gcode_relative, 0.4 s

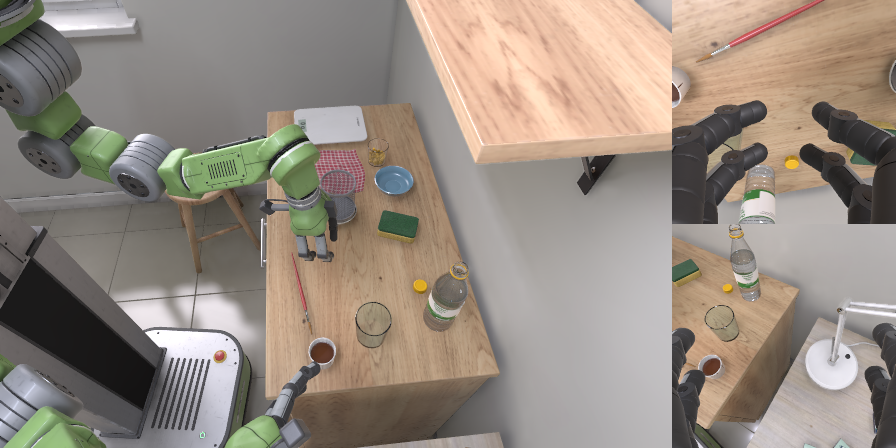R 586 -256 322, 61 47 -63, 62 -78 2, 126, tips 18 -74 147, 18 74 147, -18 74 147, -18 -74 147. L 537 110 170, 17 2 -98, 11 99 4, 32, tips 19 28 147, 18 -21 147, -18 -21 147, -18 21 147. Camera 591 -349 852, -3 60 -80, 100 5 0

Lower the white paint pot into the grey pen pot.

T1 G91 G1 X0.1 Y-1.2 Z0.2
T2 G91 G1 X-10.4 Y-97.9 Z-29.9 A-1.1 B4.0 C-10.2 S18.5
T2 M100 (thumb) 0.0 -6.0 -1.1
T2 M100 (index) 0.0 4.0 -1.1
T2 M100 (middle) 0.0 3.9 -1.1
T2 M100 (ring) 0.0 -4.3 -1.1
